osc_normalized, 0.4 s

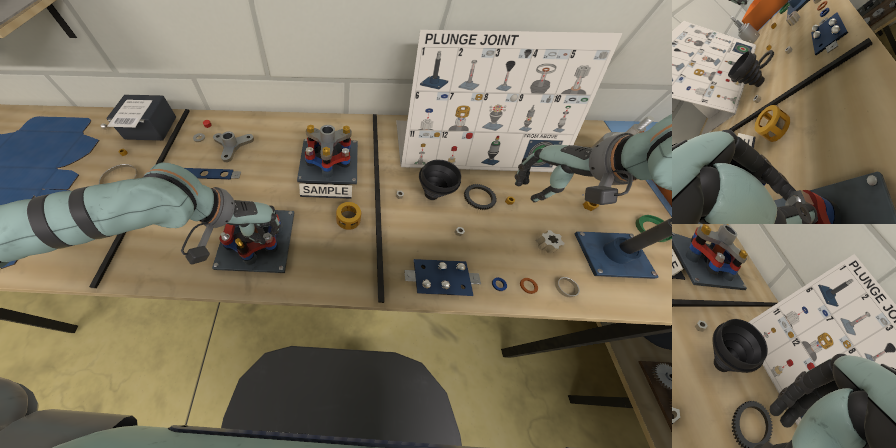R 460 -322 163, 0 0 -100, 94 34 0, 25, tips 13 21 105, 18 58 106, 4 58 105. L 390 164 68, 0 0 -100, -50 86 -1, 3, tips 19 -29 104, 13 -51 105, 5 -38 52. Base. Camera 138 5 542, 52 4 -86, 6 -100 -1

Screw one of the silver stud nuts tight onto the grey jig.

[-0.002, -0.002, 0.000, 0.000, 0.000, 0.000, 0.37, 0.000, 0.000, 0.000, 0.000, 0.000, 0.000, 0.000, 0.000, 0.000, 0.001, 0.000, 0.007, 0.000, 0.000, 0.000, 0.91, 0.032, 0.214, 0.113, -0.042, -0.216, 0.127, 0.000, 0.000, 0.000, 0.000, 0.000, 0.000]
